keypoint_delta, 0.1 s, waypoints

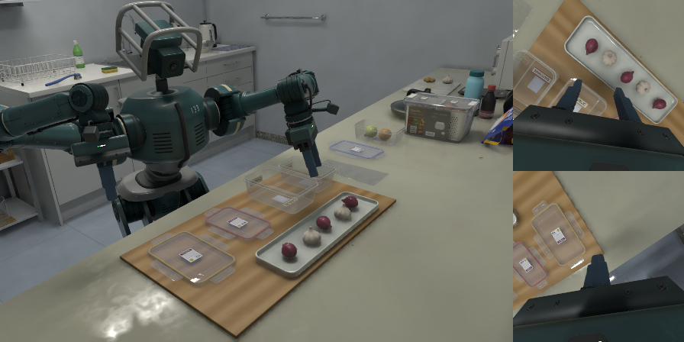R -327 397 794, 14 95 -27, -88 0 -47, 0. L 137 430 980, 29 95 -10, -25 -2 -97, 59. Base. Camera 569, -1 41 91, 100 4 0

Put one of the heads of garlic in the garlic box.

R500500500500500500500500499 L555532450503507518467503524 B500500500
